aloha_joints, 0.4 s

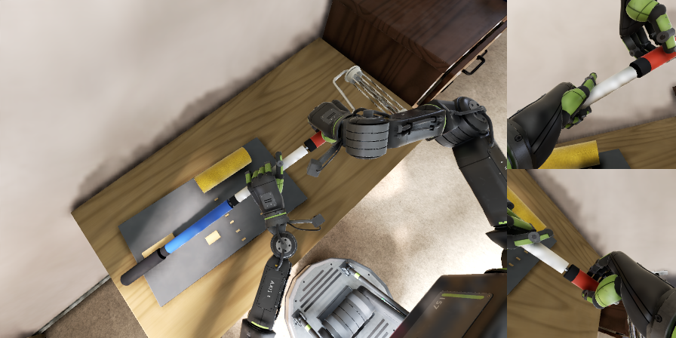R joints 95 25 -70 96 53 -115 55, 529 -145 1072, -4 -34 -94, 99 -11 0, 25, tips 14 26 124, 21 66 126, 3 66 124, -14 65 121, -27 62 109. L joints 42 26 -57 104 -39 -35 104, 591 -14 976, 70 -59 -41, -56 -10 -82, 0, tips 64 -97 78, 21 -36 72, 6 -33 60, -11 -32 58, -29 -45 68. Torso joints 362. Base. Camera 387 213 1668, 29 -25 -92, -66 -76 0
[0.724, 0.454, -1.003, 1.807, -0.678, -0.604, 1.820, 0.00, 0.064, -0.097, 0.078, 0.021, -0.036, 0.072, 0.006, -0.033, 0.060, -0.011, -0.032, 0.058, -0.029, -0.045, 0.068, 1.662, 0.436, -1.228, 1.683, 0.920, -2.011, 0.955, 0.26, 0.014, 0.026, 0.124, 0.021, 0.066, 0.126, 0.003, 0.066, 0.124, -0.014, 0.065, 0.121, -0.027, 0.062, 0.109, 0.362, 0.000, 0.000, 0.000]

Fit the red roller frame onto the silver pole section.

[0.718, 0.450, -0.999, 1.807, -0.692, -0.599, 1.826, 0.00, 0.065, -0.095, 0.080, 0.022, -0.036, 0.068, 0.005, -0.034, 0.057, -0.011, -0.034, 0.055, -0.029, -0.045, 0.066, 1.664, 0.435, -1.228, 1.685, 0.921, -2.013, 0.954, 0.41, 0.014, 0.016, 0.124, 0.017, 0.075, 0.125, 0.003, 0.076, 0.124, -0.014, 0.074, 0.121, -0.026, 0.072, 0.110, 0.362, 0.000, 0.000, 0.000]
